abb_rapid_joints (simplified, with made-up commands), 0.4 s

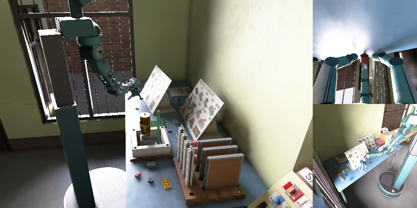R joints -36 26 62 14 -47 -125, 447 422 785, -23 70 -67, -94 2 34, 44, tips 0 -29 152, 25 14 152, -28 16 152. Torso joints 669. Base. Camera -188 -1217 1565, 43 78 -44, 87 -49 -1
MoveAbsJ [-36.3,25.7,61.8,14.0,-46.5,-125.2], v10, fine, tool0;
g_MoveTo 44.2;
Set_thumb [0.0,-29.4,152.4];
Set_index [25.1,14.5,152.5];
Set_middle [-28.4,16.4,152.4];
Set_torso [668.6];
Set_base [0.0,0.0,0.0];

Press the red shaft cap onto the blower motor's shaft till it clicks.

MoveAbsJ [-36.3,25.7,61.8,13.9,-46.4,-125.0], v10, fine, tool0;
g_MoveTo 38.3;
Set_thumb [0.0,-23.4,153.0];
Set_index [22.1,12.5,153.5];
Set_middle [-28.2,17.0,152.3];
